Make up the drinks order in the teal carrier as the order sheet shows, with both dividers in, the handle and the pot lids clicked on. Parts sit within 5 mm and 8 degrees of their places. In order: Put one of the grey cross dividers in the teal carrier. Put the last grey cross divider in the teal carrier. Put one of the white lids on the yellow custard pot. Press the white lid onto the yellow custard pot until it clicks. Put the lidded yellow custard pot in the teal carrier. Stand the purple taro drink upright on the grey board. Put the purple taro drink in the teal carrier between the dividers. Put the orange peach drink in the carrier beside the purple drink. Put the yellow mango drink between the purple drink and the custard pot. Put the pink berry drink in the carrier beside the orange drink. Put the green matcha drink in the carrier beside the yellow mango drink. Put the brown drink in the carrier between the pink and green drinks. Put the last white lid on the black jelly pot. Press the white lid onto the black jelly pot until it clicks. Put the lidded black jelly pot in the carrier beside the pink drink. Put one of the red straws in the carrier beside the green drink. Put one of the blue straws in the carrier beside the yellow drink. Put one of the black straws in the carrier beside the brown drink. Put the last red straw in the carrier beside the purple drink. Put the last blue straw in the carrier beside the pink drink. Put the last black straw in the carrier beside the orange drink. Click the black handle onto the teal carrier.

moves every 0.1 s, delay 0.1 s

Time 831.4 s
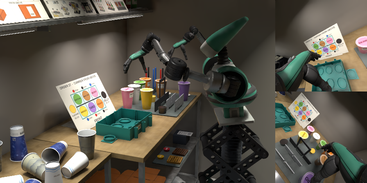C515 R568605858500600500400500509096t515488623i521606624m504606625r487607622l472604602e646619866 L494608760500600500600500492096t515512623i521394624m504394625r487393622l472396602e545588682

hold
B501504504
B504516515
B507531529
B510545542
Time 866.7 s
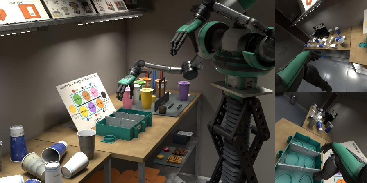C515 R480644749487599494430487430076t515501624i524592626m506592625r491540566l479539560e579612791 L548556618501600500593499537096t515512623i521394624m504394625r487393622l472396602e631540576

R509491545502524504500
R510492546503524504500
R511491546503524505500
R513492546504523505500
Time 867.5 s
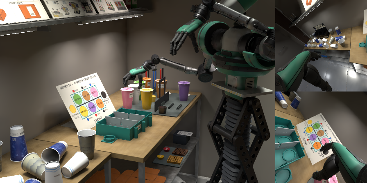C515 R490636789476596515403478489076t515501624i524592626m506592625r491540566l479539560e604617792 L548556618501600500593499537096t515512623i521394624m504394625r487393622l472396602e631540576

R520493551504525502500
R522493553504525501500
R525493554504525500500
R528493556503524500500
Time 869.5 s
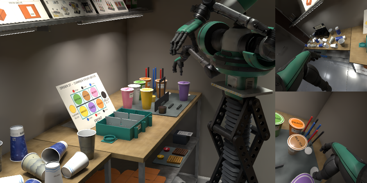C515 R578643896500600502461499592076t515501624i524592626m506592625r491540566l479539560e618611797 L548556618501600500593499537096t515512623i521394624m504394625r487393622l472396602e631540576

R535555521500503500500
R524560514501502499500
R513558508501502499500
R505546504
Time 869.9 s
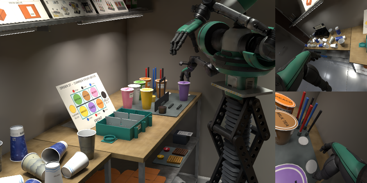C515 R589666903501600500464500593076t515501624i524592626m506592625r491540566l479539560e616610799 L548556618501600500593499537096t515512623i521394624m504394625r487393622l472396602e631540576

R501532501
R499517500
R500507499
hold
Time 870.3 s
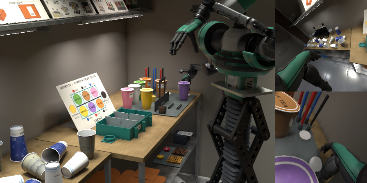C515 R589675903501600501465500594076t515501624i524592626m506592625r491540566l479539560e614609800 L548556618501600500593499537096t515512623i521394624m504394625r487393622l472396602e631540576

hold
hold
R499501500
hold
hold
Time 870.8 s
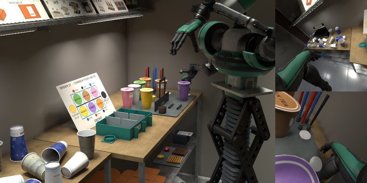C515 R589675903501600501465499594076t515501624i524592626m506592625r491540566l479539560e614610800 L548556618501600500593499537096t515512623i521394624m504394625r487393622l472396602e631540576

R502507499499500500500
R503515499
R502520500
R501519501500500499500
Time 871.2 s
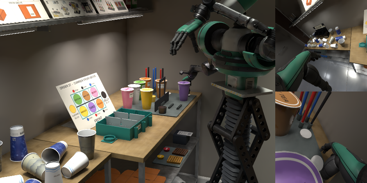C515 R590678903501600500465500594076t515501624i524592626m506592625r491540566l479539560e613609801 L548556618501600500593499537096t515512623i521394624m504394625r487393622l472396602e631540576

R501515500
R500510500
hold
R501506499
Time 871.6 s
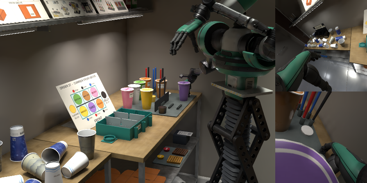C515 R590684903502600501465500593076t515500624i524592626m506591625r491540566l479539560e610607803 L548556618501600500593499537096t515512623i521394624m504394625r487393622l472396602e631540576

Rm501502501
hold
R501505499t501503500i500498500m501497501
R501503499t500509500i500493500m500492500
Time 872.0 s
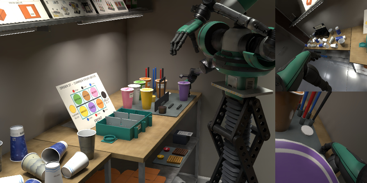C515 R590684903502600501465500594076t515500624i524592626m506591625r491540566l479539560e610606803 L548557618501600500593499537096t515512623i521394624m504394625r487393622l472396602e631540576

R501501499t500512500i500489500m500488500
R501500498t500513500i500489500m500488500
R500500499499500500500t500503500i499500500m500499500
Rt500506500i499499500m500499500r500500499l500500498
